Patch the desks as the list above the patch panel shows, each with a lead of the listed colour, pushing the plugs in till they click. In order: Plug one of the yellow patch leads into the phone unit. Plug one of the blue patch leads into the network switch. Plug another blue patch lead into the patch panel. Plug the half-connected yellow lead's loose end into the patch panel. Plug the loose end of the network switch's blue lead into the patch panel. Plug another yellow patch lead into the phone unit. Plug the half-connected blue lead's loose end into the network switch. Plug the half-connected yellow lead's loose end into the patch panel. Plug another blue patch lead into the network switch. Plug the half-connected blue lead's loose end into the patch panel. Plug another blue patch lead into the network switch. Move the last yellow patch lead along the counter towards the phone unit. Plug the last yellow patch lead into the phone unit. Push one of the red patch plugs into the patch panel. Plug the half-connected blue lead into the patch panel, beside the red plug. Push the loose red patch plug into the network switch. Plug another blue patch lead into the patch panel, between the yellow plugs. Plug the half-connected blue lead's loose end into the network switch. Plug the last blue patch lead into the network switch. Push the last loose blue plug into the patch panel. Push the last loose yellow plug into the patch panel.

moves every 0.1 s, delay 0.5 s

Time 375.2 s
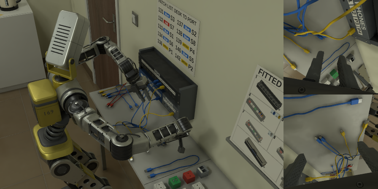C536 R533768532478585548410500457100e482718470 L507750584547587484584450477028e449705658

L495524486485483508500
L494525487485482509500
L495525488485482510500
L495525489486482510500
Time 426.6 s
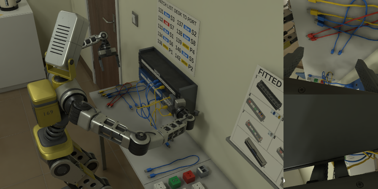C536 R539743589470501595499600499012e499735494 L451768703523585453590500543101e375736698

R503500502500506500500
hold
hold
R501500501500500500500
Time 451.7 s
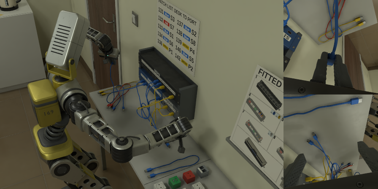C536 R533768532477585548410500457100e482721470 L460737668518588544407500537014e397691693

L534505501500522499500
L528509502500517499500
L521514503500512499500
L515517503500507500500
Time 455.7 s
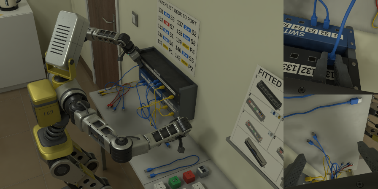C536 R532768532478585548410500457100e482721470 L500745673544587521458499591014e411701692

L500498500500500499509
hold
hold
hold
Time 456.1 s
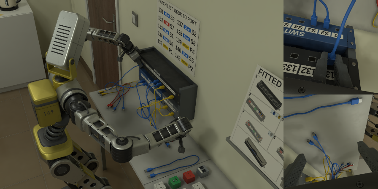C536 R533768532477585548410500457100e482721470 L500745673545587522458499591014e410701692

L498496499
L495489498
L489484499499499501500
L483483501499498503505
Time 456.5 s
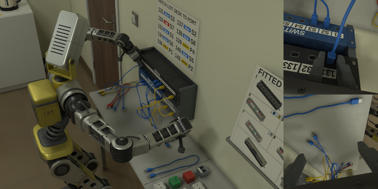C536 R533768532477585548410500457100e482721470 L500744673546586522458500591023e410701693

L474488507498496505500
L467496512496494507500e479496505
L461507518495492509500
L458515522494490511500
L460522522492489512500
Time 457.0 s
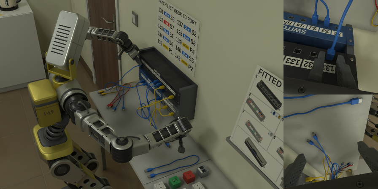C536 R533768532477585548410500457100e482721470 L497740672545587521457500590023e408699693

L465527518490488513500
L473531513489488515500
L480534508487487516500
L486537504485486516500
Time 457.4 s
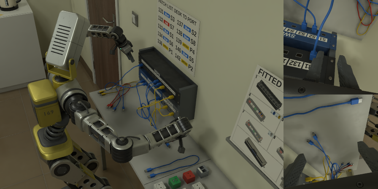C536 R533768532477585548410500457100e482721470 L484738677535592520450500587028e399698695

L490539501484485515500
L492539500483485514500e513512500
L493538499482485514500
L494537498482486513500
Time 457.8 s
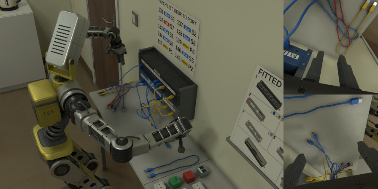C536 R533768532477585548410500457100e482721470 L468749685514598511436500577028e392704698

L496538495481485511500
L502537488481484509500
L507537482481484508500
L512537475481484507500
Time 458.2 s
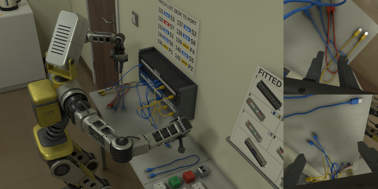C536 R533768532477585548410500457100e482721470 L463768686489598483419501558028e398711698

L514536471482483505500
L513532469484485504500
L511527469487488502500
L508521470491492501500
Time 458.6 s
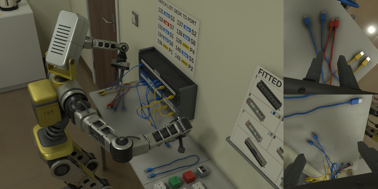C536 R533768532477585548410500457100e482721470 L462782683481588456409500540028e402719698

L503514474495495500500e500508499
L500508479
L499505486
L499502493500500500500
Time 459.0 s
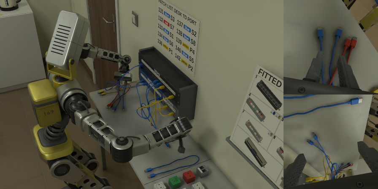C536 R533768532477585548410500457100e482721470 L467797671487571431402500518028e409732695

L500501498
hold
hold
L502501495500496499500
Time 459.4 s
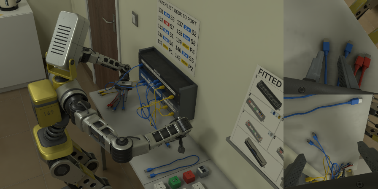C536 R533769532477585548410500457100e482721470 L469804660493564424400500510028e409736694

L504502490501491499500
L504504488501489499500
L504506488500489498500
L503508491500492499500
L502509495
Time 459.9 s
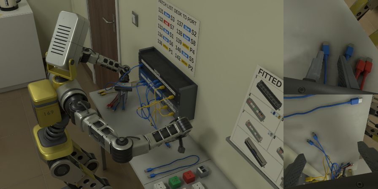C536 R533768532477585548410500457100e482721470 L469805658493564424400500509028e409737694

L501509497500499500500
L501507498
hold
hold
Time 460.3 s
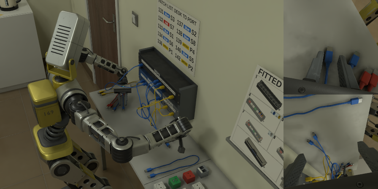C536 R533768532477585548410500457100e482721470 L471807653505565424400502495028e404737695

L500500500500500500472
hold
hold
hold
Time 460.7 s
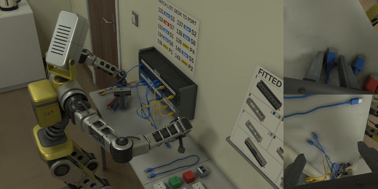C536 R533768532477585548410500457100e482721470 L472810652508565424400503492028e404739695

hold
hold
L498495504
L495490509500499500500
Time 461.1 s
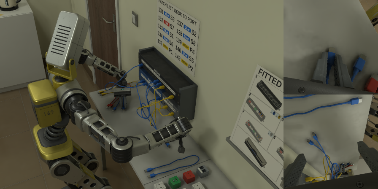C536 R533768532477585548410500457100e482721470 L472810652508565424400503492014e404739695

L489484513499496500500
L482479516498494500500
L477475517498491499500
L475474516498488499500
L481475515498484500500
L490477513499481500500
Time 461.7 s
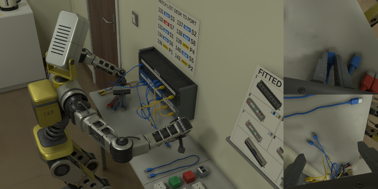C536 R533768532477585548410500457100e482721470 L470807654509565424401503490014e403738696

L501480511500477500500
L509482510501474501500
L513483510502473502500
L513483511502473502500
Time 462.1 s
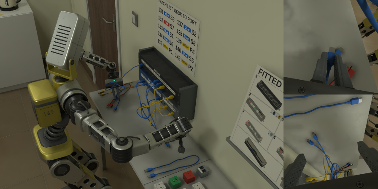C536 R533768532477585548410500457100e482721470 L460795662524563426404503471014e381730700

L513483511502473502500
L512484511502473502500
L511484511501474501500
L511485510500475501500
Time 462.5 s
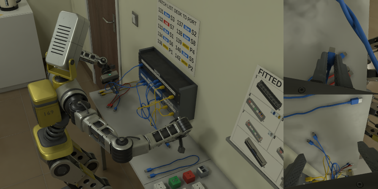C536 R533768532477585548410500457100e482721470 L462788666546564438418502442014e371727699

L511487509500476502500e502495502
L512488508500476501500e507495502
L514488507500476500500
L517490506500475500500
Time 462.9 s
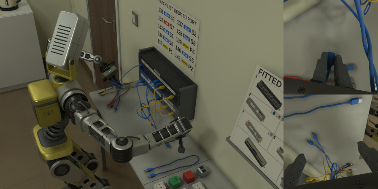C536 R533768532477585548410500457100e482721470 L467781671564567463447503415014e363724697

L520490506500473499500
L522490505500472497500
L522490503500473497500
L522492501500476497500
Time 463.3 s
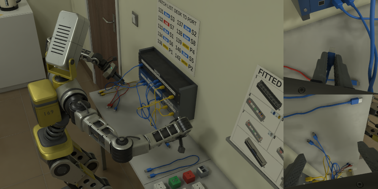C536 R533768532477585548410500457100e482721470 L473775674573568490484503401014e365721698

L522494499500481498500
L521497495499487498500
L519499493499492499500
L515501493
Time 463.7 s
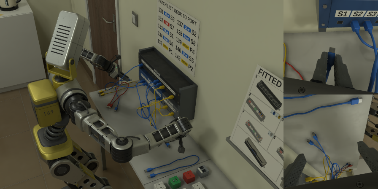C536 R533768532477585548410500457100e482721470 L482771676573566519523503403014e379722700

L511501495499499500500
hold
L501500499
hold
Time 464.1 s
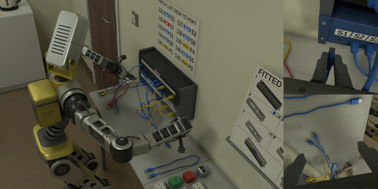C536 R533768532477585548410500457100e482721470 L490769675569564533542501409014e392724700

hold
hold
hold
hold
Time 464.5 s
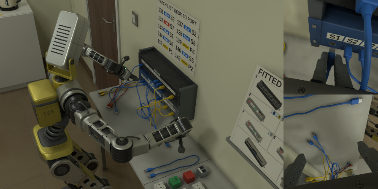C536 R533768532477585548410500457100e482721470 L494769673569564534544500410014e399725698

hold
L503500502
L506501503
L507501504500500499500
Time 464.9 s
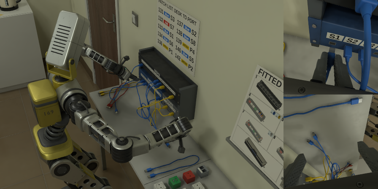C536 R533768532477585548410500457100e482721470 L494769673569564534544500410014e399725698

L507500504
L507500503
L508500503
L511501505
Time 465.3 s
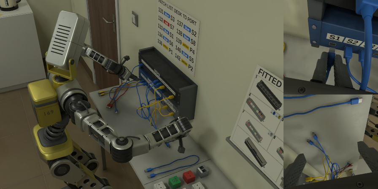C536 R533768532477585548410500457100e482721470 L494769674569564534544500410014e399725698

L512501505
L512501506
L513501506
hold
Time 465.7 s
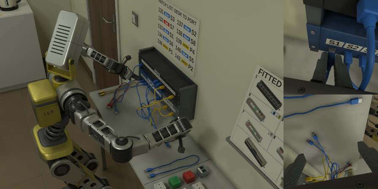C536 R532768532477585548410500457100e482721470 L497769675569564534544500410014e400725698

hold
L507501503
L504501502
L503501501
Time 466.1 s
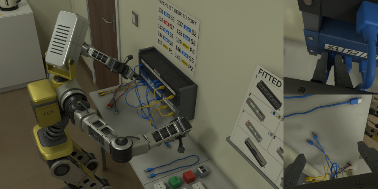C536 R532768532478585548410500457100e482721470 L499769676569565534544500410014e402725698

hold
hold
L501500500500500500500
hold
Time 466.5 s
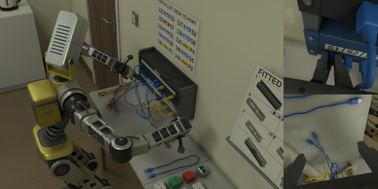C536 R532768532478585548410500457100e482721470 L499769676569565534544500410014e402725698

hold
hold
L500500500
hold
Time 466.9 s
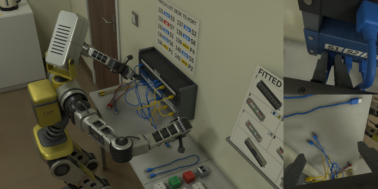C536 R533768532477585548410500457100e482721470 L499769676569564534544500410014e402725698

hold
hold
L500500500500500500510
L500500500500500500509
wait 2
L500499500
L498495499
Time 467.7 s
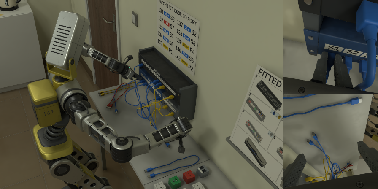C536 R533768532477585548410500457100e482721470 L499769676569564534544500410017e402725698

L495490499
L488483500
L481478504
L476478512
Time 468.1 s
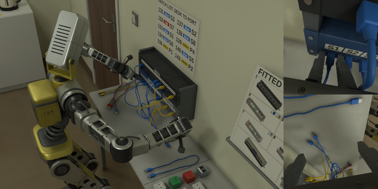C536 R533768532477585548410500457100e482721470 L499769676569564534544500410023e402725698

L474482522499500502500
L478492533498500504500
L484503540497500507500
L490514545495500510500
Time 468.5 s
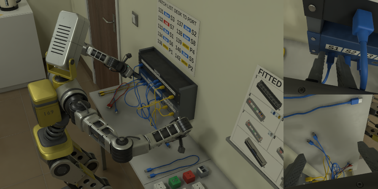C536 R533768532477585548410500457100e482721470 L496765676569564534544500410023e399724698

Re500501500 L495522546494501512500e493497500
L498527544494501513500
L500527541495500512500
L501528535495500510500
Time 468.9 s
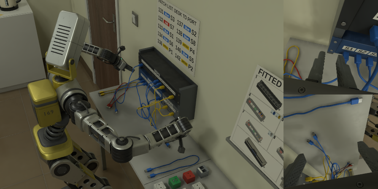C536 R533768532477585548410500457100e482721470 L486758685567566533544500410023e385721700

L502528529496500509500
L503528524497500507500
L503528520498501506500
L503528519498501505500
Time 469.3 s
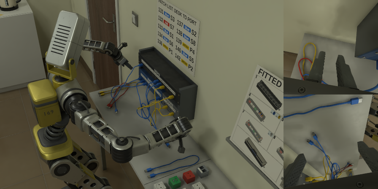C536 R533768532477585548410500457100e482721470 L483766704555579526543500410023e381720700

L504527518498500505500
L504525517498500504500
L503522515499500504500
L502518511499500503500
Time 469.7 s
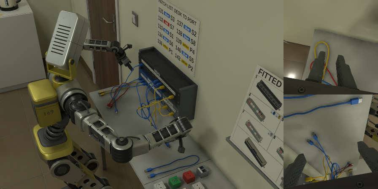C536 R533768532477585548410500457100e482721470 L484778717544587521543500410023e388722700

L501512507499500502500
L500506504
hold
hold
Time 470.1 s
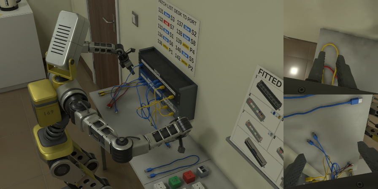C536 R533768532477585548410500457100e482721470 L485790725538591517542500409023e396726699

hold
L500500501
L501500501
hold
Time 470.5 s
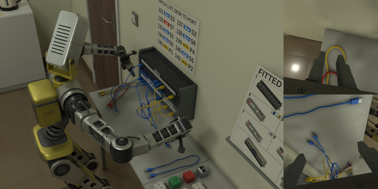C536 R533768532477585548410500457100e482721470 L486796729535593516542500409023e400729698

hold
L500501500
L500507500500499501500
L500515501
L499522501500499500500
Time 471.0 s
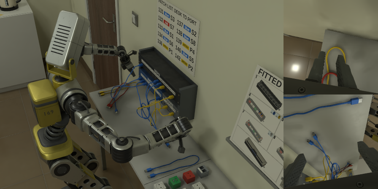C536 R533768532477585548410500457100e482721470 L486796729535592516542500409023e400729698

L499526501500498500500
L500524501
L500519500
L500514500
L500509500
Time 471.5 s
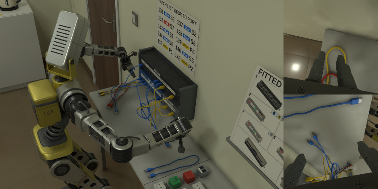C536 R533768532477585548410500457100e482721470 L486799729534593516543500410023e401730697

L500505500
hold
hold
L500499500500500500477
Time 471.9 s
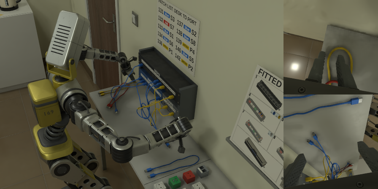C536 R533768532477585548410500457100e482721470 L486809729533593517544500410023e404734696

hold
hold
L500500500
hold
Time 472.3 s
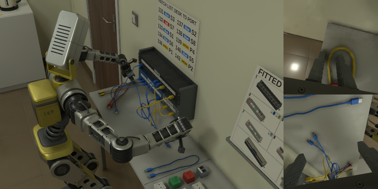C536 R533768532477585548410500457100e482721470 L486811729533593517544500410023e404736696

hold
L499495498501499498500e494493503
L497489495501498495500
L494481490502497491500
L492476485503496488500
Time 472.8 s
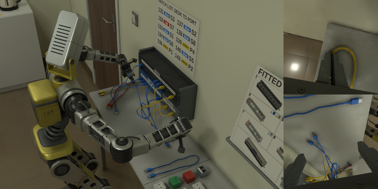C536 R533768532477585548410500457100e482721470 L486811729533593517544500410004e404736696

L489470481505495484500
L488466478507493482500
L490463481508492484500
L493461487509491488500
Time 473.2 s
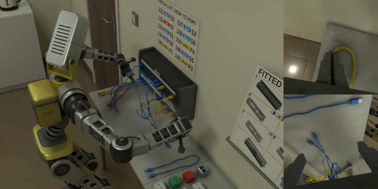C536 R533768532477585548410500457100e482721470 L485808728538591519546499411004e401733697

L496458496510490494500
L497456503511489500500
L499455508511489504500
L500455509511489506500
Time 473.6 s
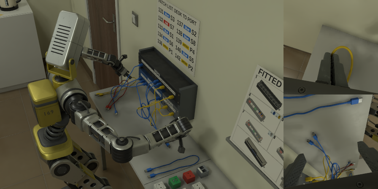C536 R533768532477585548410500457100e482721470 L480792719557575533554496416004e380728700

L501454509511489506500e522488501
L500453509511489507500e523484501
L499453509511489508500
L499454509510490508500
